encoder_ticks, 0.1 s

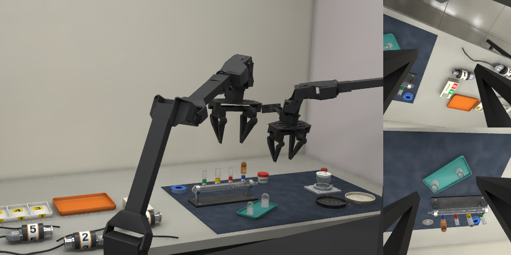R joints 50 4 95 -7 69 43, 344 -164 203, 21 7 -97, -16 99 4, 66. L joints 63 28 43 -6 112 62, 290 62 290, 7 9 -99, -2 100 9, 66. Camera -944 913 625, 84 -50 -20, -50 -86 2
2622,2098,3133,1968,2837,2539,66,2765,2368,2534,1979,3321,2749,66

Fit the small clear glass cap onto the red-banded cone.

2630,2138,3183,1921,2703,2546,66,2765,2368,2534,1979,3321,2749,66
